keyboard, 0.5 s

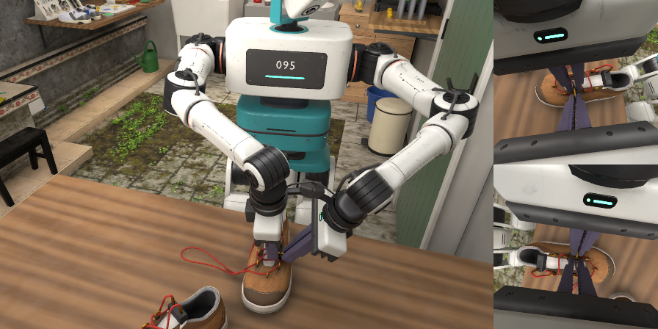R 64 606 598, 10 97 23, -12 25 -96, 10. L 99 614 595, -44 86 27, 12 -24 96, 4. Base. Camera 695, 1 54 84, 100 -1 0

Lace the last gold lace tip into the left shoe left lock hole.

R> d11 r19 s6 l1 L> d15 f2 s1 x4
